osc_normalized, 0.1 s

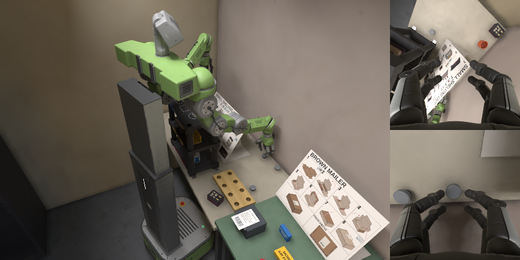R 623 -221 780, 12 0 -99, 26 96 3, 38, tips 19 -27 147, 18 27 146, -18 27 146, -18 -27 147. L 557 325 1150, 0 0 -100, 95 31 0, 55, tips 18 36 147, 18 -35 147, -18 -35 146, -18 36 147. Base. Camera -553 -980 2022, 48 62 -62, 78 -63 -3

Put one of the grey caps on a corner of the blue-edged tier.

[-0.009, -0.002, -0.057, 0.000, 0.000, 0.000, 0.39, 0.000, 0.000, 0.000, 0.000, 0.000, 0.000, 0.000, 0.000, 0.000, 0.000, 0.000, 0.000, 0.000, 0.000, 0.000, 0.000, 0.000, 0.000, 0.12, 0.000, 0.000, 0.000, 0.000, 0.000, 0.000, 0.000, 0.000, 0.000, 0.000, 0.000, 0.000, 0.000, 0.000, 0.000]
